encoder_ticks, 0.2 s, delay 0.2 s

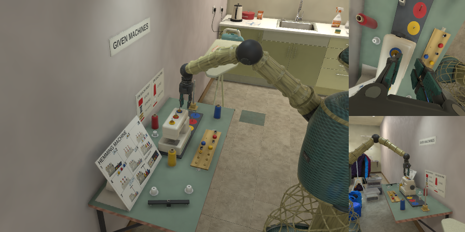R joints 131 -2 -46 93 42 -57 52, 719 -580 1033, 1 0 -100, -93 36 -1, 33. Torso joints 628. Base. Camera 921 979 1933, -7 -84 -54, -100 7 2
3540,2028,1521,3101,2527,1394,2637,33,628,0,0,2048

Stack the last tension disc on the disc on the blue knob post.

3559,1989,1571,3239,2571,1492,2585,33,627,0,0,2048
